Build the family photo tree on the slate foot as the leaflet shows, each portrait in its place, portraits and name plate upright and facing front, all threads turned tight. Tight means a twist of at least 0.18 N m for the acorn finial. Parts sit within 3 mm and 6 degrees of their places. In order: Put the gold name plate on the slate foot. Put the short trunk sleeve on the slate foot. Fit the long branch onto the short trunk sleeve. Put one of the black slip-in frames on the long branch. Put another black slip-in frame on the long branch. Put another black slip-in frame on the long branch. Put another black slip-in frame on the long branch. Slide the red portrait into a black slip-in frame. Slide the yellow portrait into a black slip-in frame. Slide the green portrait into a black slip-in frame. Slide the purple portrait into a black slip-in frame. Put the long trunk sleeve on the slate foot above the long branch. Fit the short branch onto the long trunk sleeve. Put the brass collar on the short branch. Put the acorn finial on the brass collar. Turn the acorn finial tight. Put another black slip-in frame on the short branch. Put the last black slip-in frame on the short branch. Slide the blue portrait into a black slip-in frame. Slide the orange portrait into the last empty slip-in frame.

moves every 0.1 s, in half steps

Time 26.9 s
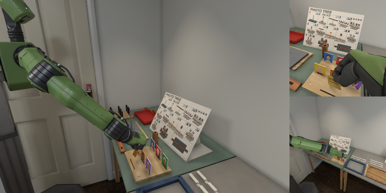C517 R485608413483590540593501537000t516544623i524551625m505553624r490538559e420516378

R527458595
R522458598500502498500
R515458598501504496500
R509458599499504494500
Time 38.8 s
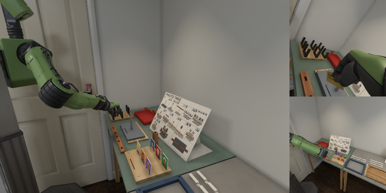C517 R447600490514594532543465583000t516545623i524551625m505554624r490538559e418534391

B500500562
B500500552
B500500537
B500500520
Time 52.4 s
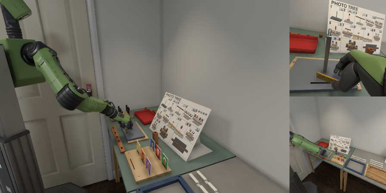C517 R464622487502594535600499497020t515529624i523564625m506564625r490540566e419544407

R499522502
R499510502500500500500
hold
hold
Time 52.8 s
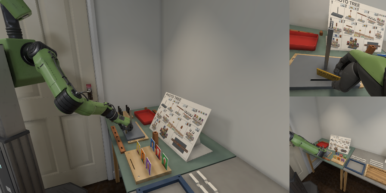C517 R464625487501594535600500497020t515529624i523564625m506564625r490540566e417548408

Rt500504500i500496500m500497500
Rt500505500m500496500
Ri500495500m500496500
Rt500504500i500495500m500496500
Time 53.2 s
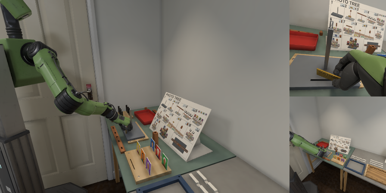C517 R464625487501594535600500497011t515534624i524560625m506560625r490540566e417548408

Rt500504500i500495500m500496500
Rt500504500i500495500m500496500
Rt500504500i500495500m500496500
Rt500504500i500495500m500496500
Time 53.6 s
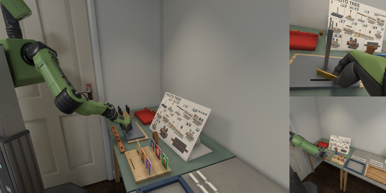C517 R464625487501594534600500497002t515538624i524554626m506555625r490540566e417548408

Ri500497500m500496500
Rt500501499m500499500
Rt501507497i499496498m500498498r500500499
Rt501514495i498493497m500496497r500500497
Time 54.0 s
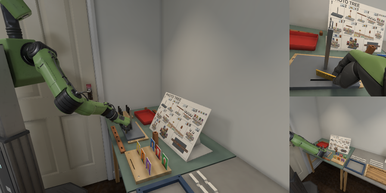C517 R464625487501594534600500497000t515538624i524552626m506554625r490540566e417548408

Rt502517494i498492497m499494497
Rr500499497
Ri498492497
Rr500499498
Rr500499498
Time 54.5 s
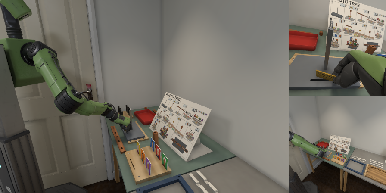C517 R464625487501594534600500497000t515540624i524552626m506554625r490539561e417548408

Rr500499498
Rr500499498
hold
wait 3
R501478498501500498500
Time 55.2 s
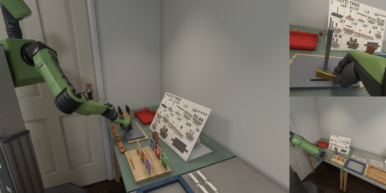C517 R464625487501594535600500497000t515540624i524552626m506554625r490538559e417548408

R504456498
R504436498501502496500
R502426497499502494500
R501422498496504492500
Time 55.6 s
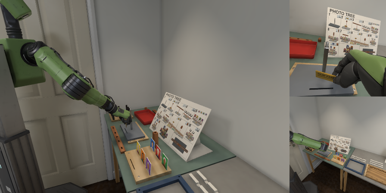C517 R465613487504594535600497496000t515540624i524552626m506554625r490538559e428532407

R497428501494504491500
R493440503492504490500
R493452503495504489500e554418556
R493464503496504492500e543434555
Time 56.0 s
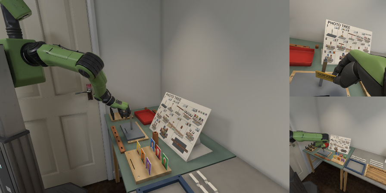C517 R465598487513594530599489493000t515540624i524552626m506554625r490538559e441512416

R493476503497502493500e530454544
R494490501
hold
hold
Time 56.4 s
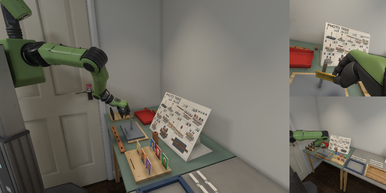C517 R464596487515594529599487492000t515540624i524552626m506554625r490538559e445506421

hold
hold
hold
R500504500e504498508
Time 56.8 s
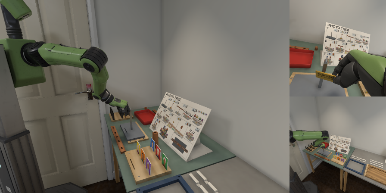C517 R464597487515594529599487492000t515540624i524552626m506554625r490538559e445507421

R500516500e504508508
R499532502e501530503
R499548502e487564477
R499556502e467598452
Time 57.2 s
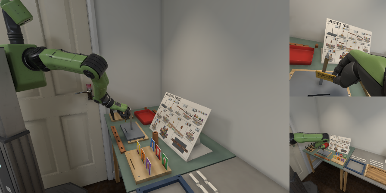C517 R464604487515594529599487492000t515540624i524552626m506554625r490538559e444513421

R498556499e465604452
R497550501e484572480
R501538503e525502534
R501522506e544460563
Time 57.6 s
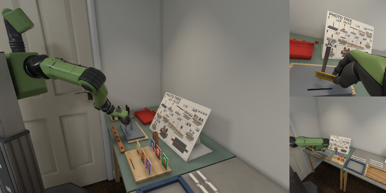C517 R464613487515594529599487492000t515540624i524552626m506554625r490538559e442527417

Re525472541
hold
hold
hold
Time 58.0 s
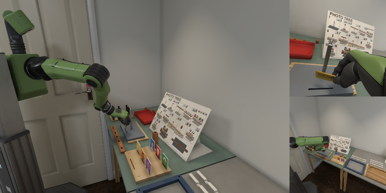C517 R464614487515594530599486492000t515540624i524552626m506554625r490538559e445524423

R500500500
R501504503497496501500e500500500
R498508506495488504500e499500497
R499514509492480504500e497504493
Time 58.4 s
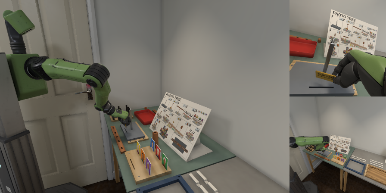C517 R464616488512595528599488498000t515540624i524552626m506554625r490538559e445524422

R498518513489472505500e496508492
R499520516489470505500
R498516513491472503500
R498510511493478503500
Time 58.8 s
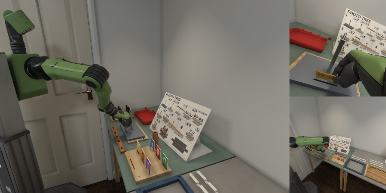C517 R463620490504597522598491519000t515540624i524552626m506554625r490538559e445525421

R498506506496484502500
R499504504497490501500e496506495
hold
hold
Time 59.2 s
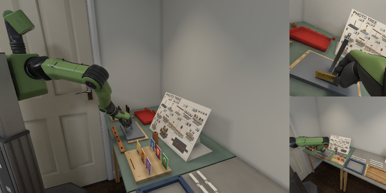C517 R463620491502598521596492525000t515540624i524552626m506554625r490538559e445525421

hold
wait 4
R503504499501500503500
R503508499502500504500
R503506499502500504500
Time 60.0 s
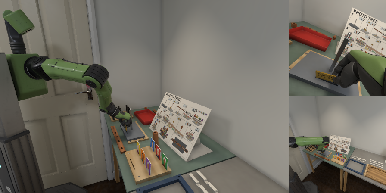C517 R463621491501598522596494525000t515540624i524552626m506554625r490538559e445525421

R503504499502500504500
hold
hold
hold
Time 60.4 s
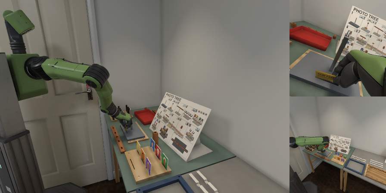C517 R464622491499597523597495525000t515540624i524552626m506554625r490538559e445524422

hold
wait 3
R500502500502500501500
R500506500503500502500
R501508498502500504500
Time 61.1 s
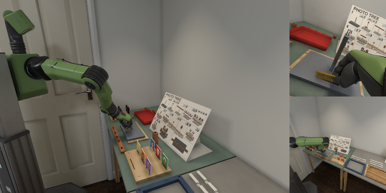C517 R464623491498597524597496525000t515540624i524552626m506554625r490538559e444526420

R504508498504500505500
R503508499505500503500
R500508500
hold
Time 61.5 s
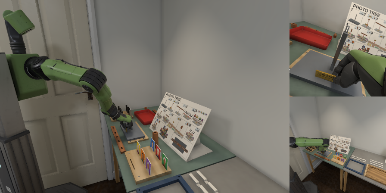C517 R464624491496596526597497525000t515540624i524552626m506554625r490538559e442528418

hold
R499500502500500500500
hold
hold
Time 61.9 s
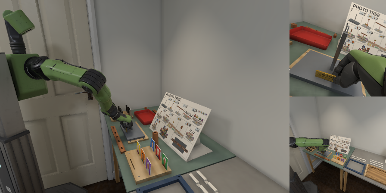C517 R464624491496596527597497525000t514540624i524552626m506554625r490538559e442529417

R497492501495500497500
R496484502493500493500
R498484503493500493500
R497490501
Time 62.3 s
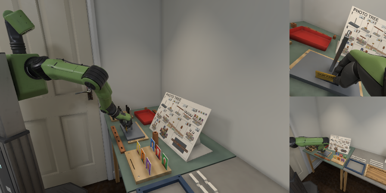C517 R464622491500597522596494526000t515540624i524552626m506554625r490538559e444526420

R498494499498500499500e508488513
Re505492511
hold
hold
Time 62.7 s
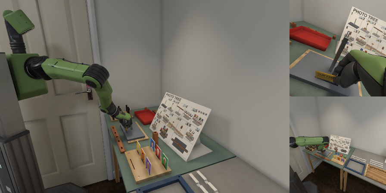C517 R464621491500598522597494525000t515540624i524552626m506554625r490538559e445524422

hold
R501504498503502502500
R501508498505504503500
R501508498505502503500
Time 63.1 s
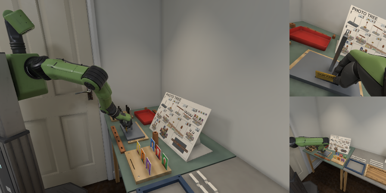C517 R464622490499597524597495524000t515540624i524552626m506554625r490538559e444526420

R501508498503502502500
R502508501504500501500
R502508501504500501500
R500508500
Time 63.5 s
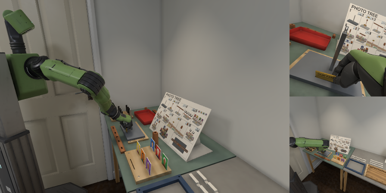C517 R464624490498596527597496523000t515540624i524552626m506554625r490538559e441531415

R500506500
hold
hold
R499500502
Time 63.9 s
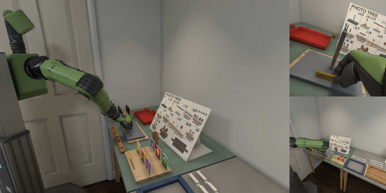C517 R464625490498596527597495524000t515540624i524552626m506554625r490538559e439533414

hold
hold
hold
R499500504502500501500
R498500506
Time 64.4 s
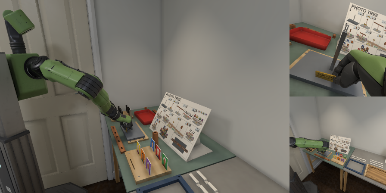C517 R464625491498596528597495524000t515540624i524552626m506554625r490538559e439534413

R499502504502500501500
R499504502503500502500
R500508500
R500510500503500502500
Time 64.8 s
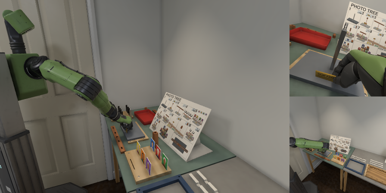C517 R464626491497595530597496523000t514540624i524552626m505554625r490538559e438536412

R500510500504502505500
R499510497504502505500
hold
hold
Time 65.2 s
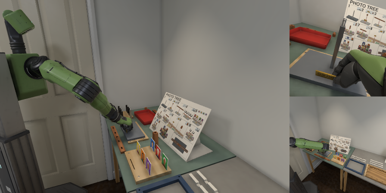C517 R464628490495595532597498523000t514540624i524552626m506554625r490538559e436538411

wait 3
Rt501508498i499496499m500497499
Rt501500500i500499500m500499500
Rt500499500i500501500m500501500
Rt500497500i500503500m500503500
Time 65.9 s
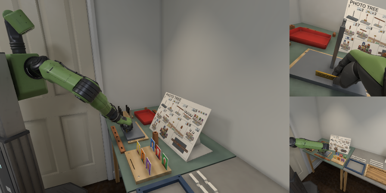C517 R464628490495595532597498523001t514538624i524553626m506555625r490538559e436538411

Rt500497499i500506500m500504499
Rt501492500i500511500m500508500r500500502
Rt501484500i500515499m500515500r500501504
Rt501481500i500518499m500519500r500501504
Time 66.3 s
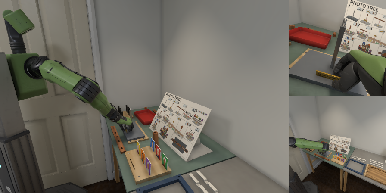C517 R464628490495595532597498523026t515526624i524567625m506568625r490539562e436538411

Rt500486500i500515500r500502504
Rm501507500r500501503
Ri500503500r500501502
hold
hold
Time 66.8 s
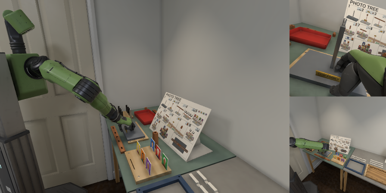C517 R464628490495595532597498523047t515516624i524578625m506578625r490540566e436538411

hold
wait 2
R501494498497500498500
R503480495489502495500
R501466496483504489500e544434549
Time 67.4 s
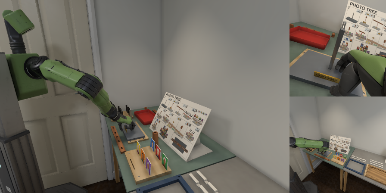C517 R465625489498596527598496522048t515515624i524578625m507578625r490540566e439534413

R497456498479506481500e544434556
R495456497481506478500e532450550
R494462494486506481500e516474527
R497476493492504487500e504496505
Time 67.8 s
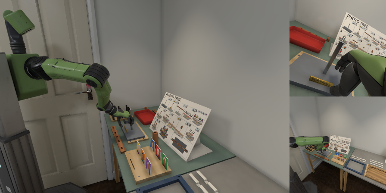C517 R464617488513598516597484518048t515515624i524578625m507578625r490540566e445524422

R498488496e499504497
R498498499498500499500e498502499
Re500502500
hold
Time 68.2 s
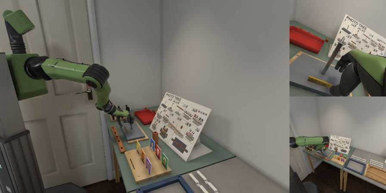C517 R464616488514598515597483519048t515515624i524578625m507578625r490540566e445524422

hold
hold
R501500498e502496504
Re503496507
Re502498504
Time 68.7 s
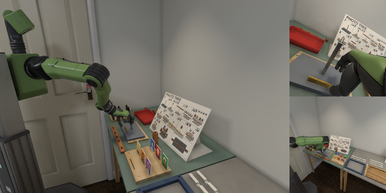C517 R465616488514598515597483519048t515515624i524578625m507578625r490540566e445523422

R500500500e502500501
Re500502500
Re500502500
Re500502500
hold
R500494500e500494500
R500484500e500484500
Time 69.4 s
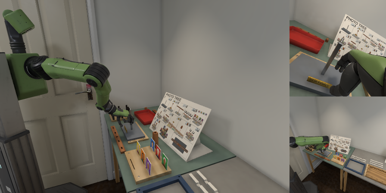C517 R465615488514598515597483519048t515515624i524578625m507578625r490540566e445523422

R500472500e500472500
R500462500e500462500
R498452499e505448511
R498444499e509442516
